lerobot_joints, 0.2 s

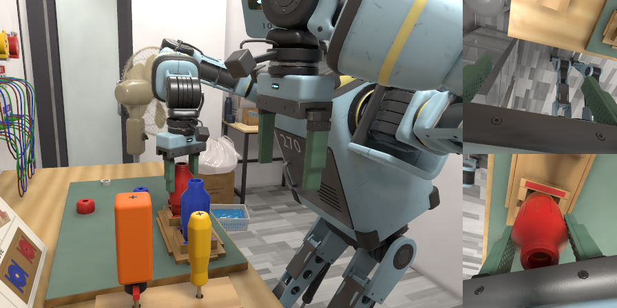R joints 134 15 -107 106 -75 74 148, 420 -14 116, 0 0 -100, 88 48 0, 58. L joints 137 71 -82 124 -67 109 -123, 360 332 256, -1 0 -100, 0 -100 0, 110. Torso joints 419. Base. Camera 593 705 383, -37 -90 -25, -93 37 5
{"right_j1.pos": 134.1, "right_j2.pos": 14.9, "right_j3.pos": -106.5, "right_j4.pos": 106.2, "right_j5.pos": -75.3, "right_j6.pos": 74.4, "right_j7.pos": 148.3, "right_grip.pos": 52, "left_j1.pos": 136.8, "left_j2.pos": 71.4, "left_j3.pos": -82.4, "left_j4.pos": 124.3, "left_j5.pos": -67.1, "left_j6.pos": 109.3, "left_j7.pos": -122.8, "left_grip.pos": 100, "t1.pos": 419.3, "forward.pos": 0.0, "left.pos": 0.0, "turn_left.pos": 0.0}

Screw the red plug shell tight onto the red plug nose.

{"right_j1.pos": 134.0, "right_j2.pos": 14.9, "right_j3.pos": -106.5, "right_j4.pos": 106.3, "right_j5.pos": -75.4, "right_j6.pos": 74.4, "right_j7.pos": 147.8, "right_grip.pos": 47, "left_j1.pos": 136.8, "left_j2.pos": 71.4, "left_j3.pos": -82.4, "left_j4.pos": 124.3, "left_j5.pos": -67.1, "left_j6.pos": 109.3, "left_j7.pos": -122.8, "left_grip.pos": 100, "t1.pos": 419.2, "forward.pos": 0.0, "left.pos": 0.0, "turn_left.pos": 0.0}
